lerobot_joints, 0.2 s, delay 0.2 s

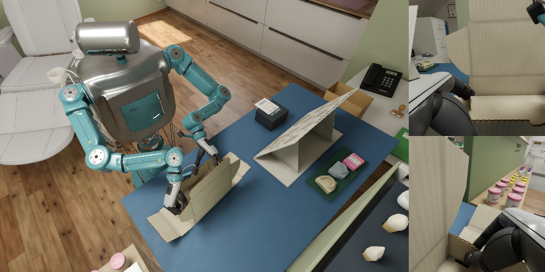R joints 81 9 -76 71 23 -99 142, 672 -108 36, 52 14 -84, 23 -97 -3, 0, tips 17 39 124, 17 50 125, 6 45 63. L joints 54 29 -58 116 5 -77 106, 576 64 46, 42 -51 -75, -86 -49 -15, 96, tips 12 7 124, 17 -107 123, -1 -111 125. Torso joints 257. Base. Camera 1011 -197 898, -54 33 -77, 58 81 -6
{"right_j1.pos": 81.3, "right_j2.pos": 9.3, "right_j3.pos": -76.1, "right_j4.pos": 71.0, "right_j5.pos": 23.0, "right_j6.pos": -99.5, "right_j7.pos": 141.6, "right_grip.pos": 0, "right_thumb_x.pos": 16.8, "right_thumb_y.pos": 39.2, "right_thumb_z.pos": 124.3, "right_index_x.pos": 16.8, "right_index_y.pos": 50.3, "right_index_z.pos": 125.3, "right_middle_x.pos": 6.3, "right_middle_y.pos": 44.8, "right_middle_z.pos": 62.6, "left_j1.pos": 53.8, "left_j2.pos": 28.9, "left_j3.pos": -58.1, "left_j4.pos": 115.5, "left_j5.pos": 4.7, "left_j6.pos": -77.3, "left_j7.pos": 106.4, "left_grip.pos": 100, "left_thumb_x.pos": 11.9, "left_thumb_y.pos": 7.1, "left_thumb_z.pos": 124.3, "left_index_x.pos": 16.9, "left_index_y.pos": -107.2, "left_index_z.pos": 123.3, "left_middle_x.pos": -1.1, "left_middle_y.pos": -111.1, "left_middle_z.pos": 124.6, "t1.pos": 257.2, "forward.pos": 0.0, "left.pos": 0.0, "turn_left.pos": 0.0}

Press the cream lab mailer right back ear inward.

{"right_j1.pos": 80.9, "right_j2.pos": 9.0, "right_j3.pos": -76.4, "right_j4.pos": 69.8, "right_j5.pos": 23.2, "right_j6.pos": -98.7, "right_j7.pos": 141.2, "right_grip.pos": 0, "right_thumb_x.pos": 20.9, "right_thumb_y.pos": 72.2, "right_thumb_z.pos": 107.3, "right_index_x.pos": 21.8, "right_index_y.pos": 25.3, "right_index_z.pos": 113.3, "right_middle_x.pos": 6.3, "right_middle_y.pos": 44.8, "right_middle_z.pos": 62.6, "left_j1.pos": 54.5, "left_j2.pos": 29.0, "left_j3.pos": -57.5, "left_j4.pos": 114.5, "left_j5.pos": 5.9, "left_j6.pos": -76.5, "left_j7.pos": 105.7, "left_grip.pos": 96, "left_thumb_x.pos": 12.0, "left_thumb_y.pos": 7.2, "left_thumb_z.pos": 124.3, "left_index_x.pos": 26.4, "left_index_y.pos": -102.3, "left_index_z.pos": 125.4, "left_middle_x.pos": 8.7, "left_middle_y.pos": -96.4, "left_middle_z.pos": 127.8, "t1.pos": 256.7, "forward.pos": 0.0, "left.pos": 0.0, "turn_left.pos": 0.0}
